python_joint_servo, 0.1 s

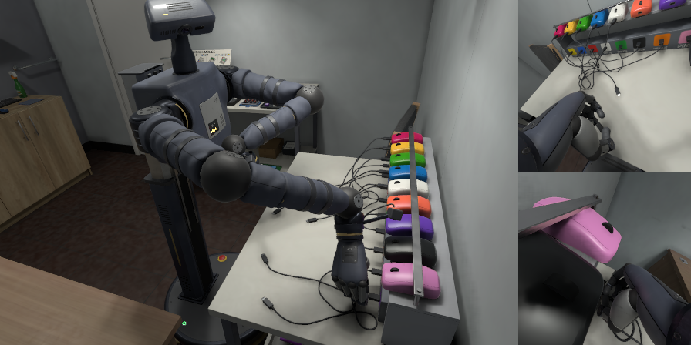R joints 92 35 -122 81 -118 82 -28, 622 -332 36, 26 -1 -97, -2 -100 0, 0, tips 17 38 105, 19 53 107, 7 44 67, -10 42 59, -22 40 54. L joints 83 -7 -108 120 -123 109 -7, 324 -72 70, 10 -24 -97, -78 -63 8, 10, tips 17 -30 107, 18 -65 108, 6 -44 74, -10 -40 66, -21 -39 59. Torso joints 692. Base. Camera 598 -841 672, -32 80 -51, 94 33 -8
right.servo_j([1.605, 0.606, -2.121, 1.417, -2.064, 1.438, -0.481])
right.gripper.move(0.000)
right.move_thumb(0.017, 0.038, 0.105)
right.move_index(0.019, 0.053, 0.107)
right.move_middle(0.007, 0.044, 0.067)
right.move_ring(-0.010, 0.042, 0.059)
right.move_little(-0.022, 0.040, 0.054)
left.servo_j([1.457, -0.120, -1.887, 2.098, -2.149, 1.894, -0.130])
left.gripper.move(0.010)
left.move_thumb(0.017, -0.030, 0.107)
left.move_index(0.018, -0.065, 0.108)
left.move_middle(0.006, -0.044, 0.074)
left.move_ring(-0.010, -0.040, 0.066)
left.move_little(-0.021, -0.039, 0.059)
torso.move(0.692)
base.move(0.000, 0.000, 0.000)

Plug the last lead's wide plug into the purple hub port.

right.servo_j([1.646, 0.642, -2.133, 1.506, -2.059, 1.470, -0.448])
right.gripper.move(0.011)
right.move_thumb(0.017, 0.028, 0.106)
right.move_index(0.017, 0.065, 0.108)
right.move_middle(0.007, 0.044, 0.073)
right.move_ring(-0.010, 0.041, 0.062)
right.move_little(-0.021, 0.039, 0.060)
left.servo_j([1.459, -0.122, -1.881, 2.101, -2.144, 1.899, -0.130])
left.move_thumb(0.017, -0.029, 0.107)
left.move_index(0.017, -0.065, 0.108)
left.move_little(-0.021, -0.040, 0.059)
torso.move(0.690)
